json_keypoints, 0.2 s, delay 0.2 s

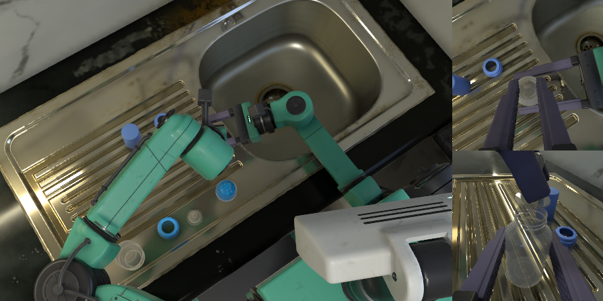R 454 14 50, 36 89 -28, 93 -37 0, 47. L 448 5 127, 47 -24 -85, -45 -89 0, 20. Camera 145 206 1098, 23 -21 -95, -56 -83 5
{"right": {"points": [410.8, -92.9, 83.4, 422.4, 26.7, 50.2, 485.0, 1.6, 50.3]}, "left": {"points": [391.1, 34.4, 228.4, 438.9, -12.6, 126.8, 457.2, 23.5, 126.8]}}

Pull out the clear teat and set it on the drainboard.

{"right": {"points": [410.8, -93.0, 83.3, 427.1, 24.8, 50.1, 480.5, 3.4, 50.2]}, "left": {"points": [391.0, 34.4, 238.2, 443.5, -3.5, 136.7, 452.5, 14.5, 136.6]}}
